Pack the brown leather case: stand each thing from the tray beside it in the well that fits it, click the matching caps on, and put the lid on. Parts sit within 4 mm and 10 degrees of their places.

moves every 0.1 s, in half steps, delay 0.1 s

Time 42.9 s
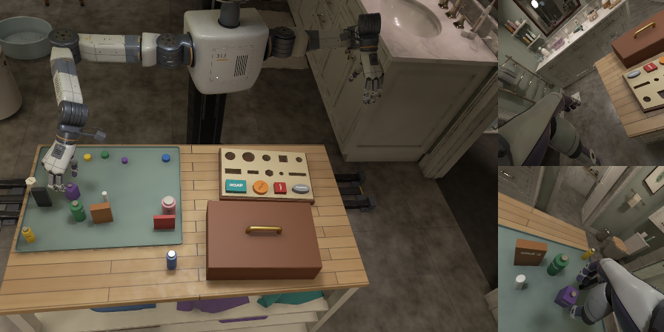C551 R397767429500600500463500407045t515517624i524577625m506577625r490540566l479539559e377717531 L633715519500600500467500594096t515512623i521394624m504394625r487393622l472396602e649716605

R500544500t500506500i500495500m500494500
R500538500t500512500i500488500m500488500
R500524500t500512500m500488500
R499512502t500501500i500499500m500499500
Rt500506498i499500499m500498498r500501499l500500499
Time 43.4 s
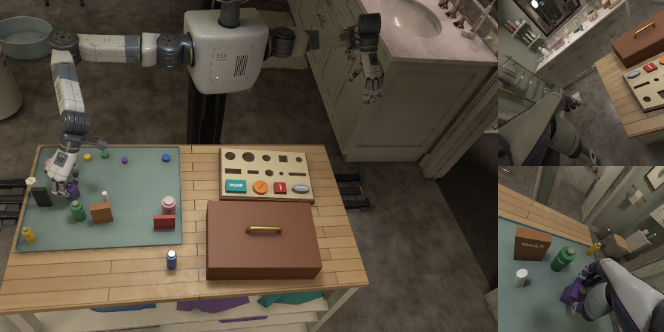C551 R397775429501600500462500408029t515524625i524568625m507568626r490540566l479539559e377717530 L633715519500600500467500594096t515512623i521394624m504394625r487393622l472396602e649716605

Rt501512497i499497499m499495498r500500497l500500497
Rt501515496i499493498m499492497
Rr500500497
R500498500t501514496i499492498m500492497r500500497l501501498
R504486500l501501498
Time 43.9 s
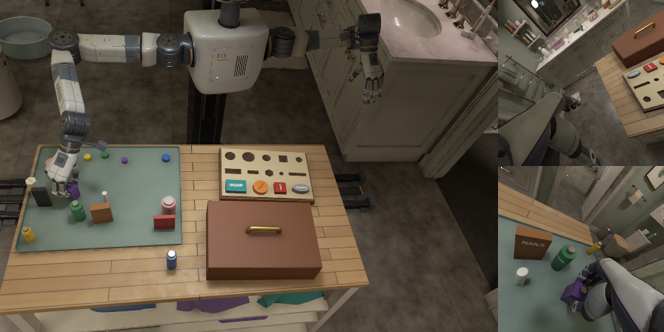C551 R397776429501600500462500408027t515526624i523569625m506568625r491540563l479539557e377717530 L633715519500600500467500594096t515512623i521394624m504394625r487393622l472396602e649716605

R511468501m500492498r500500497l501501498
R530446506500498500500r500500497l500500498
R553432515500496500500
R575426520500494500500r499501498l500500498
R587430523500494500500
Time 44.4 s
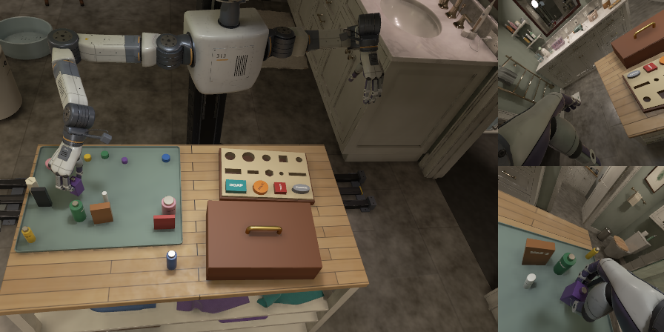C551 R403767431501600500463500407027t515526624i523568625m506568625r491540559l479540554e377717530 L633715519500600500467500594096t515512623i521394624m504394625r487393622l472396602e649716605

R597444526502492501500
R603460527502492501500r500501499l500501499
R609480528500492500500
R613496530500492500500
R614506532503492499500t500514497r500501499l500501499
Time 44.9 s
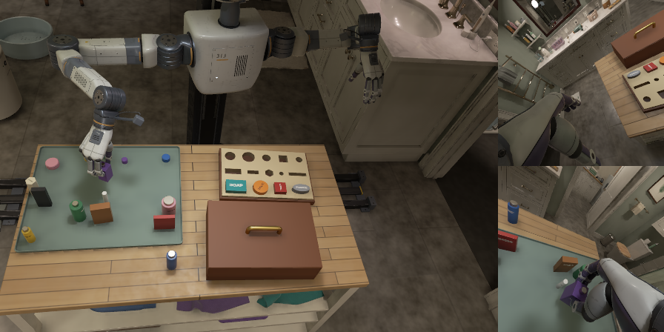C551 R427754437500600500469500405027t515526624i523568625m506568625r490541557l478541552e379717522 L633715519500600500467500594096t515512623i521394624m504394625r487393622l472396602e649716605

R612506531503492499500
R611506533500492500500
R613506534500492500500r499501499e541506418 Le500502500
R613506534501492498500
R614506532500492500500
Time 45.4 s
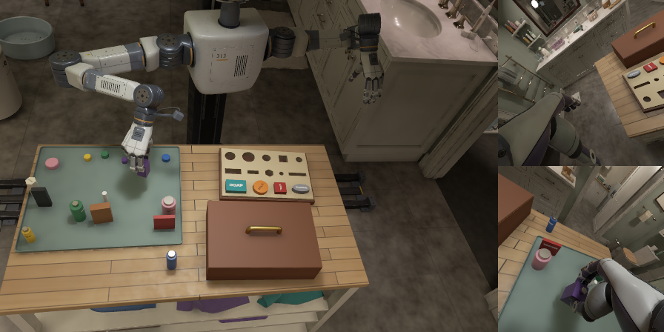C551 R455756445500600500475500403027t515526624i523568625m506568625r490542556l478542551e386720505 L633715519500600500467500594096t515512623i521394624m504394625r487393622l472396602e649716604

R613508534502492501500
R611506533500492500500
R612506536501492498500
R612506536501492498500e599492418
R614506537502490501500e607466426
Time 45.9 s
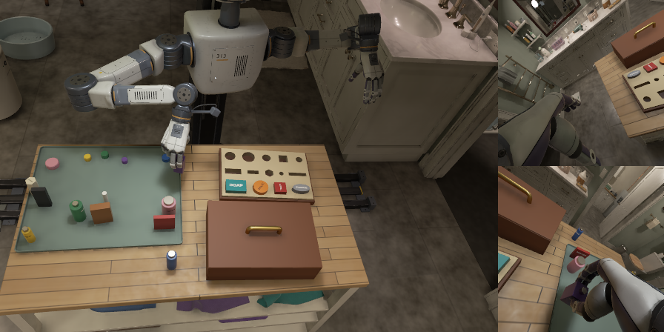C551 R484757454500600500482500402027t515526624i523568625m506568625r489542555l478542551e406722481 L633715519500600500467500594096t515512623i521394624m504394625r487393622l472396602e649716604

R612506536502490501500e612442438
R612506536500492500500e615432448
R611506538500492500500e623428461
R609506537500492500500e623424474
R611506538501492498500e626436485
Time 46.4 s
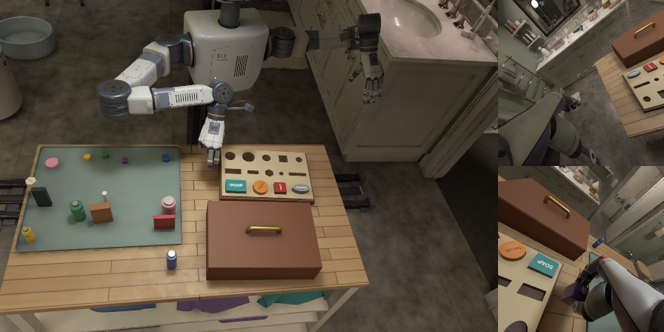C551 R512759463500600500489500401027t515526624i523568625m506568625r489542555l478542551e435709466 L633715519500600500467500594096t515512623i521394624m504394625r487393622l472396602e649716604

R611504538501492498500e624456493
R610504539501492498500e626464503
R608506539500492500500e621472509
R608506539500492500500
R610506539500492500500
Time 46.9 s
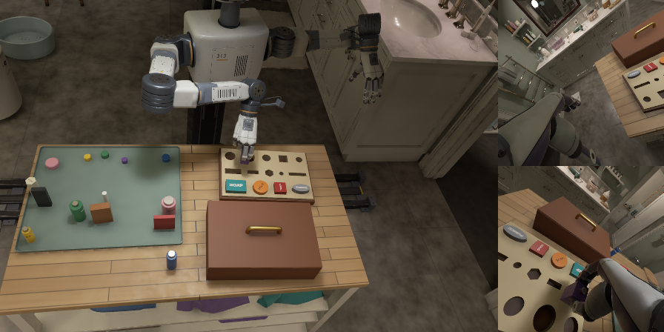C551 R540760472500600500496500400027t515526624i523568625m506568625r489542555l478542551e467696464 L633715519500600500467500594096t515512623i521394624m504394625r487393622l472396602e649716604

R610506539501492498500
R604506539499492497500
R596508537499492497500e588526526
R580512531498492499500e572542521
R560518523e552554513
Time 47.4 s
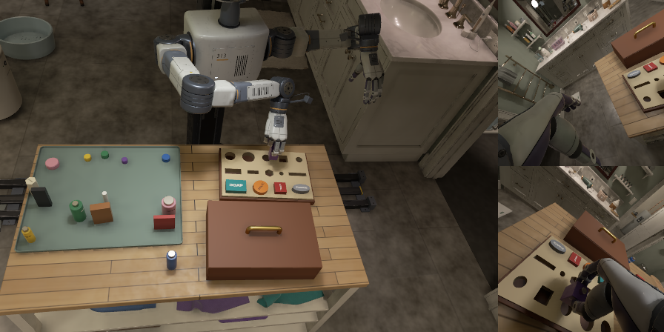C551 R567762482500600500503500400027t515526624i523568625m506568625r489542555l478542551e493699470 L633715519500600500467500594096t515512623i521394624m504394625r487393622l472396602e649716604

R537520512501498498500
R520518505
hold
hold
Rt501515496i500494499r500501500
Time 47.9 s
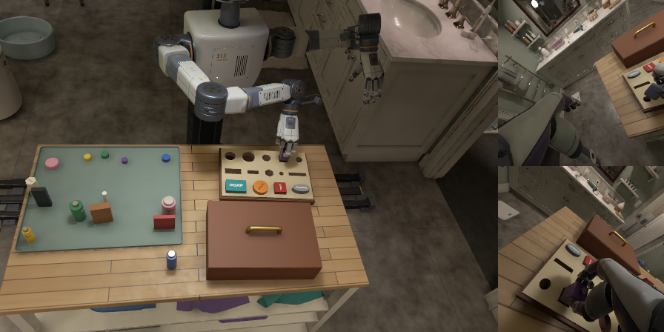C551 R576766486500600500505500400027t515526624i523568625m506568625r489542555l478542551e502707473 L633715519500600500467500594096t515512623i521394624m504394625r487393622l472396602e649716604

R500500500
hold
R500502500499498502500
R502504501498498504500
R502508501
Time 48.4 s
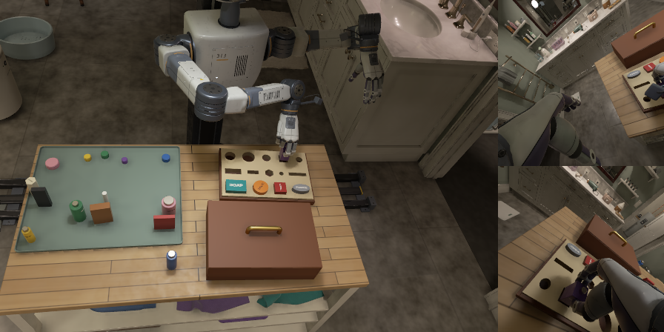C551 R576766486500600500505500400027t515526624i524568625m506568625r490543556l478542551e502707473 L633715519500600500467500594096t515512623i521394624m504394625r487393622l472396602e649716604

R502510501
R500514500
R500520500e503520499
R500524500e502534496
R500524500e502538496
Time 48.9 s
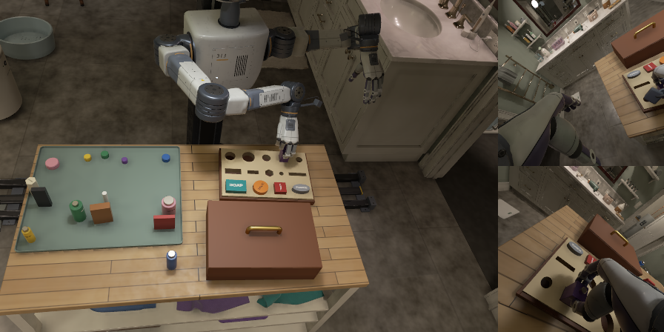C551 R577770486499600500506500400027t515526624i524568625m506568625r490543556l478542551e503709473 L633715519500600500467500594096t515512623i521394624m504394625r487393622l472396602e649716604

R500518500e503526499
R499514502e499518497
R500508500e500506500 Le499498502
Re500502500
hold
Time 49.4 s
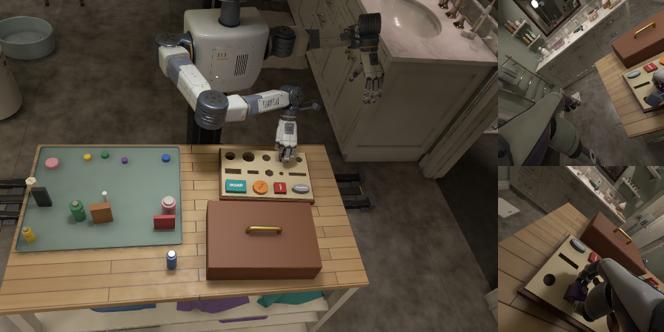C551 R577774486499600500506500400027t515526624i524568625m506568625r490543556l478542551e503715472 L633715519500600500467500594096t515512623i521394624m504394625r487393622l472396602e649715605

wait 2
Rt501511498i499495499m500494498
R500500500t500504499i500498499m500498499
Rt500499500i500501500m500501500
R500496500t500497500i500503500m500503500
R500484500t500495500i500505500m500505500
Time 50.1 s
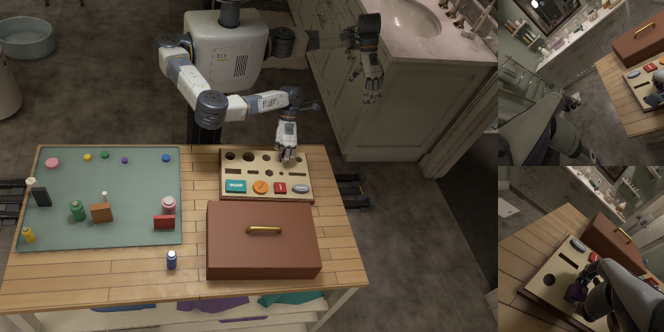C551 R577774486499600500506500400030t515524624i524569625m506569625r490543556l478542551e503715472 L633715519500600500467500594096t515512623i521394624m504394625r487393622l472396602e649716604

R500466500t500494500i500506500m500506500r500498504l501498503
R500440500t500496500i500504500m500504500r500499504l500499503
R496422496r500498507l500499504
R481426479500498500500r500500504l500499502
R465444458500496500500r500500504l501497504e447442485
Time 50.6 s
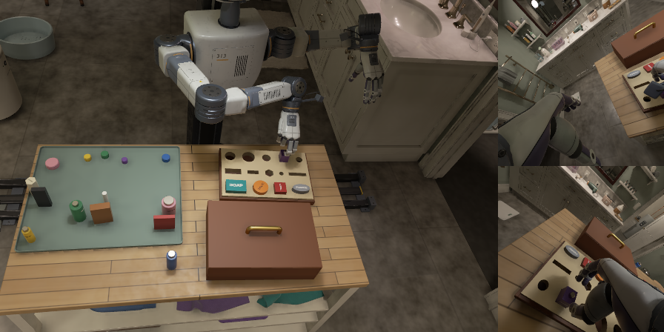C551 R576761485499600499506500400041t514519624i524575625m506575625r490541561l478541555e502709472 L633715519500600500467500594096t515512623i521394624m504394625r487393622l472396602e649716604

R446468435500494500500r500500502l501498503
R432480417500492500500r500500502l501499504
R423488408500490500500r500500502l501500502
R423488408500490500500
R423488408500492500500r500499501l500501501
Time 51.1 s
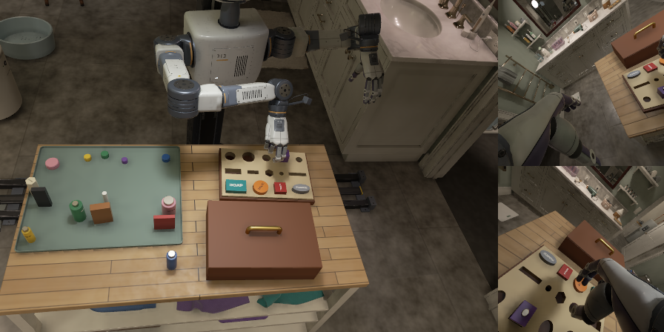C551 R561754467499600499513499401041t514519624i524575625m506575625r490541565l479538559e482700466 L633715519500600500467500594096t515512623i521394624m504394625r487393622l472396602e649716604

R425488409500492500500
R423488408500492500500
R423490408500492500500
R423490408500492500500
R423492408500492500500
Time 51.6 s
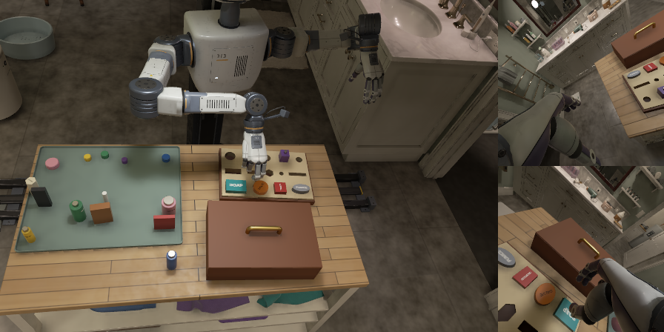C551 R541751443499600500520500402041t514519624i524575625m506575625r490540566l479539560e455702463 L633715519500600500467500594096t515512623i521394624m504394625r487393622l472396602e649716604

R423494408500492500500
R422496410500492500500
R423498408500492500500
R425500409499490497500
R423502408499490497500
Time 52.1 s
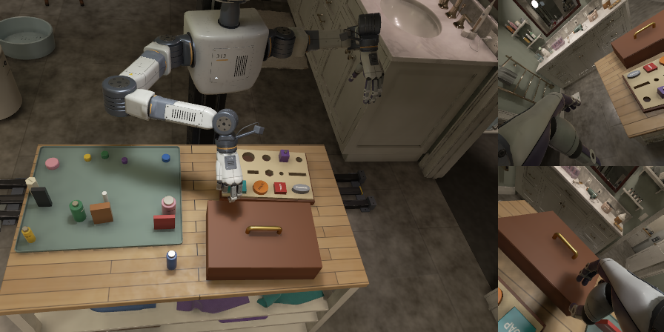C551 R522750420499600500527500404041t514519624i524575625m506575625r490540566l479539560e436705466 L633715519500600500467500594096t515512623i521394624m504394625r487393622l472396602e649716604

R422500410500492500500
R425500409500492500500
R425502409498492499500
R425510409498492499500
R424518410500492500500
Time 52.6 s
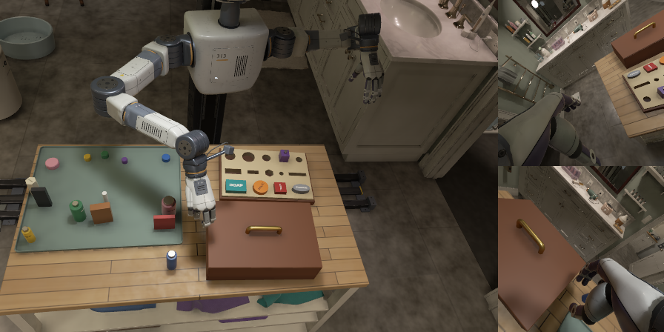C551 R502750397500600500535500406041t514519624i524575625m506575625r490540566l479539560e427709469 L633715519500600500467500594096t515512623i521394624m504394625r487393622l472396602e649716604

R430534416500492500500
R438544427498494499500
R449548441498494499500
R461542453
R475528470
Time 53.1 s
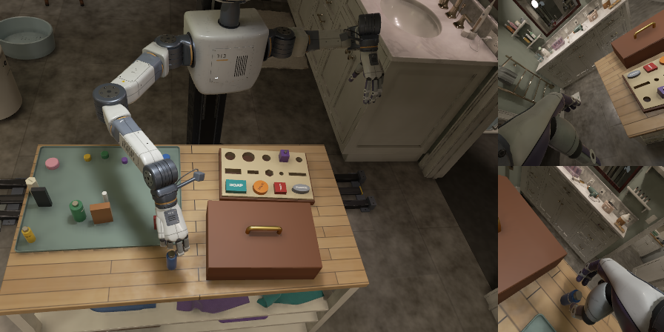C551 R486760378500600501540500409041t514519624i524575625m506575625r490540566l479539560e428715468 L633715519500600500467500594096t515512623i521394624m504394625r487393622l472396602e649716604

R487518482499498502500
R495506493
R497502496
hold
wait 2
R500514500
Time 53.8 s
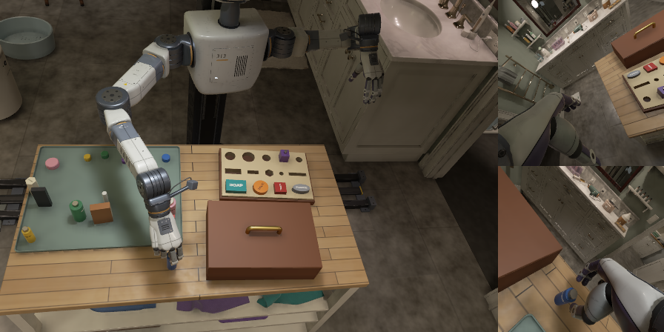C551 R484763375500600500541500409041t514519624i524575625m506575625r490540566l479539560e430718467 L633715519500600500467500594096t515512623i521394624m504394625r487393622l472396602e649716604

R500526500498502499500
R500540500
R500544500t501506500i500495500m500494500
R500538500t501512500i500489500m500488500
R500524500i500489500m500488500
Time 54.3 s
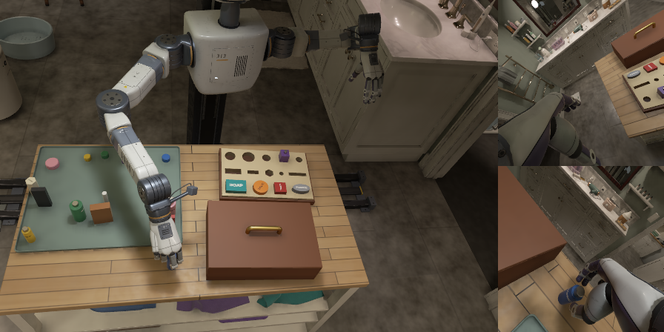C551 R484771375500600500541500409036t515521624i524572625m506572626r490540566l479539560e429721467 L633715519500600500467500594096t515512623i521394624m504394625r487393622l472396602e649716604

R500512500t500501500i499500500m500499499
Rt500505498i499501499m500499498r500500499l500500499
Rt501511497i499498499m500496498r500500497l500500497
Rt501514496i500494499m500494498l501500497
Rm499493498r500500497
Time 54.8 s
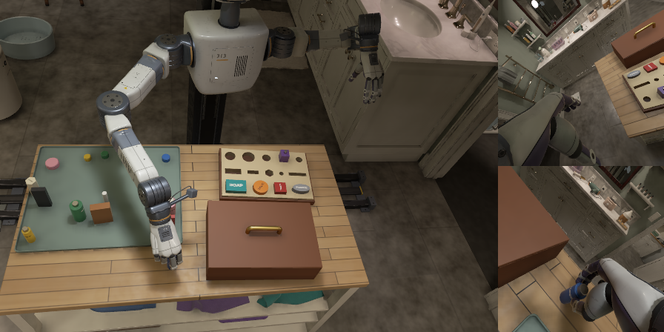C551 R484773375500600499541499409025t515527624i523568625m507567625r490540564l478539558e429722467 L633715519500600500467500594096t515512623i521394624m504394625r487393622l472396602e649716604

R500498500t501513497i499493499m499492498r500500497l501501498e500492500
R501486503i499493498l501500498
R505470507501498498500r500500497l500500498
R517446524501496498500t501514497r500501497l500500498
R530426542500492500500
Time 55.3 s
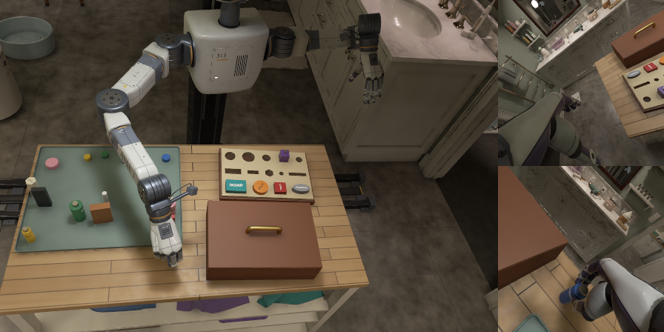C551 R484769376501600500541500409024t515527624i523567625m506566625r490540560l479540555e429720467 L633715519500600500467500594096t515512623i521394624m504394625r487393622l472396602e649716605

R540420558500490500500r500501497l500501498
R546422568500488500500
R551424573502488501500
R552426575502488501500r500501499l500501498
R556440580502488501500
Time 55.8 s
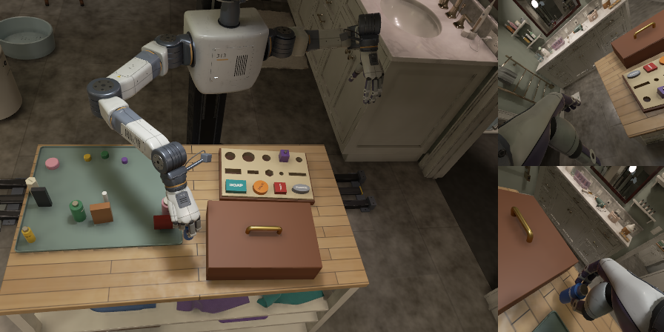C551 R495750392500600500549499413024t516528624i524567625m506566625r490541557l478541552e424712470 L633715519500600500467500594096t515512623i521394624m504394625r487393622l472396602e649716605

R562456587500486500500
R563478592500484500500t500514496r499501499e498482504
R562492594503484499500e502488501
R566500596503484499500e504488500
R567500594501484498500
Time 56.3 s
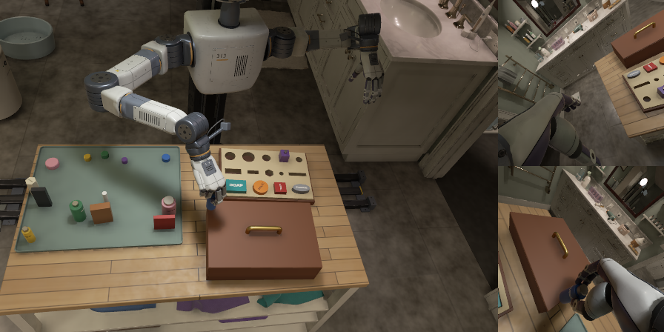C551 R511742414500600500560500420024t515528624i524567625m506566625r490543556l478542551e422707471 L633715519500600500467500594096t515512623i521394624m504394625r487393622l472396602e649716604

R566504596500484500500
R566508596502486501500
R567516594502486501500
R567522594500484500500
R565528593500484500500
